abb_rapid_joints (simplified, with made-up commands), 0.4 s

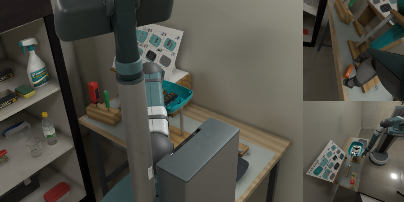R joints 47 72 94 -23 -1, 456 -407 26, -1 -1 -100, 69 -73 0, 38, tips 15 10 125, 15 83 125, 7 43 74. Torso joints 716. Base. Camera -495 580 1194, 58 -61 -54, -76 -65 -7
MoveAbsJ [47.3,71.8,94.5,-23.4,-1.0], v10, fine, tool0;
g_MoveTo 38.0;
Set_thumb [14.9,10.1,124.6];
Set_index [14.8,82.8,125.2];
Set_middle [6.6,43.4,74.0];
Set_torso [715.6];
Set_base [0.0,0.0,0.0];

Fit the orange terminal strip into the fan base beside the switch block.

MoveAbsJ [46.9,72.7,93.7,-23.4,-1.8], v20, fine, tool0;
Set_thumb [14.8,10.3,124.6];
Set_index [14.8,83.0,125.2];
Set_middle [6.7,43.4,73.5];
